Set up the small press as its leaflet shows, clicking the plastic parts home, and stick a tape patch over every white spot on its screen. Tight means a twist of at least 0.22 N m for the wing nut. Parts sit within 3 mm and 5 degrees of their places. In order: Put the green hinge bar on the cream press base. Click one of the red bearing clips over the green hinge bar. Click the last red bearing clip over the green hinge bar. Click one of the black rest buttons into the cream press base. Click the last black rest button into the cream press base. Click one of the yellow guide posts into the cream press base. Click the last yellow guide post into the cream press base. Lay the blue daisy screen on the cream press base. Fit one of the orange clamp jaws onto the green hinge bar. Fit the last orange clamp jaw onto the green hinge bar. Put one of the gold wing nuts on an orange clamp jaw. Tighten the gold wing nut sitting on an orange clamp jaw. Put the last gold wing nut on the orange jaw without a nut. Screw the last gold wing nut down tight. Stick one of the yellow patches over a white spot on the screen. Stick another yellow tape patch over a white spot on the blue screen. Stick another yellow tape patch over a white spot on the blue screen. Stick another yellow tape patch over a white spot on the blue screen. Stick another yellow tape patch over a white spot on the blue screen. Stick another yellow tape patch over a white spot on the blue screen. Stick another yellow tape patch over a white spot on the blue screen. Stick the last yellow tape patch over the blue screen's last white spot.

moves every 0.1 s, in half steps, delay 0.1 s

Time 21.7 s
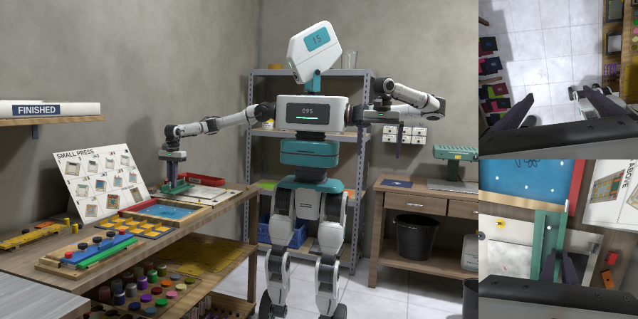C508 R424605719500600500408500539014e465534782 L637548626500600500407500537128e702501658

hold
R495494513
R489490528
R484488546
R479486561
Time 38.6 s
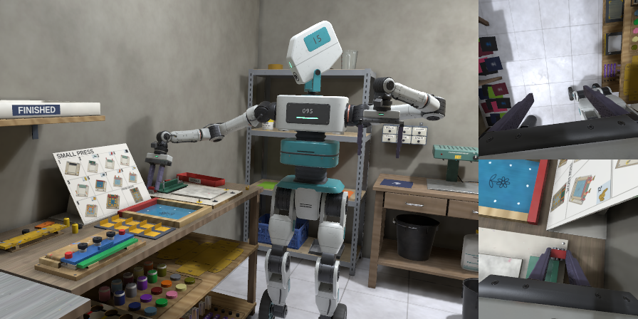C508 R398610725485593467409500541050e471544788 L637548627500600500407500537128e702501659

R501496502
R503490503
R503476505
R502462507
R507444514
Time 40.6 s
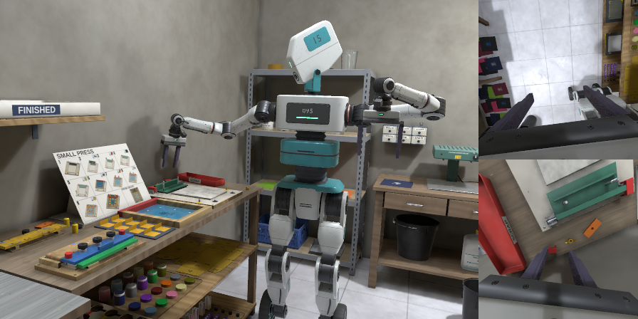C508 R407594793483598509424492436053e488542811 L637548627500600500407500537128e702501659

R492548539519472499500e505518495
R496564517510486500500e510524494
R499556506504494499500e505516495
R500536502
R500518500
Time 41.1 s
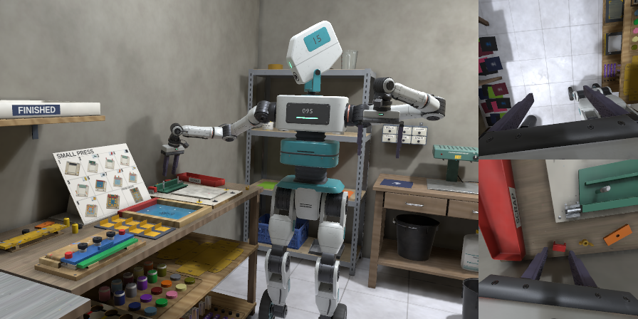C508 R406607798482597516434501425053e489545810 L637548627500600500407500537128e702501659

hold
hold
hold
R499512498500500502500
R499524498
R498530500
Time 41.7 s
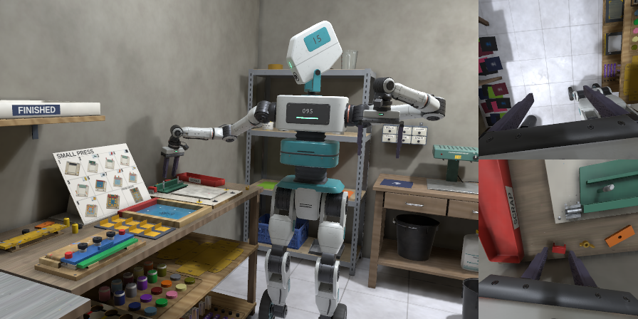C508 R406609798482597516434500425053e490546809 L637548627500600500407500537128e702501659

R496530501
R496522501
R498512501500500500460
R500508502500500500460
R500506502500500500460
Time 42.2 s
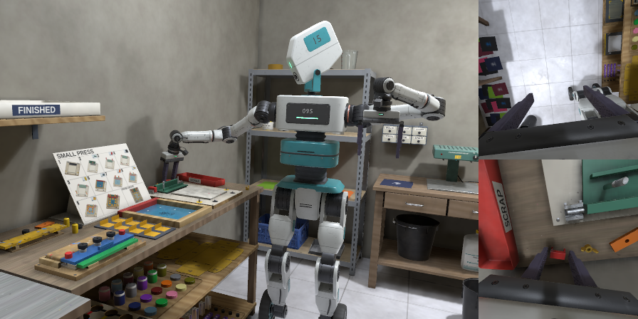C508 R405616799481597516434500425053e489548808 L637548627500600500407500537128e702501659

R500504500500500500460
R500502500500500500490
R500502500500500500490
R500502500500500500490
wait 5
R503482497498502500500
R508464492498510500500
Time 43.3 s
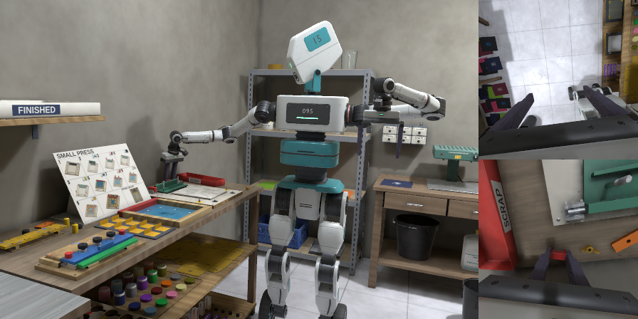C508 R405616798482597516434500425037e490547809 L637548627500600500407500537128e702501659

R516460484497530497500e495500495
R523466473495548497500e489508485
R530468464495562497500e486508480
R534470461497572497500e483504479
R537470460499578496500e477490486
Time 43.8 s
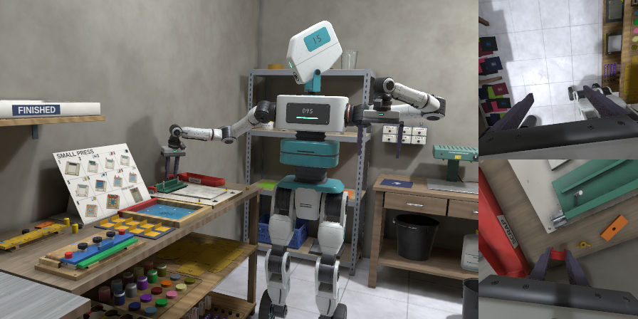C508 R410607793489598517412498452037e488548806 L637548627500600500407500537128e702500658

R537472460501578496500e475474494
R534472461502576499500e474464498
R534476463504570499500e476466496
R528494470504558499500e483476496
R520514478502542499500
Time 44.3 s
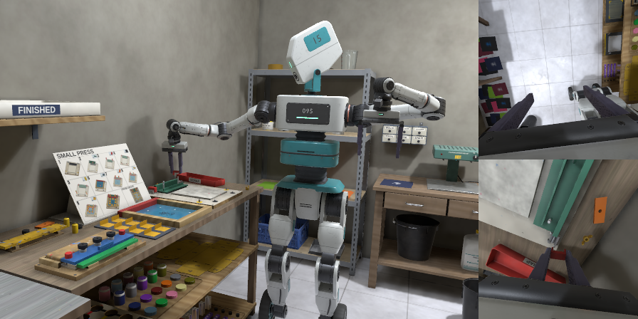C508 R421599781506597522404500527037e481541804 L637548627500600500407500537128e702500659

R511526488500524498500
R503528497500508500500
R500520500
R500508500
hold
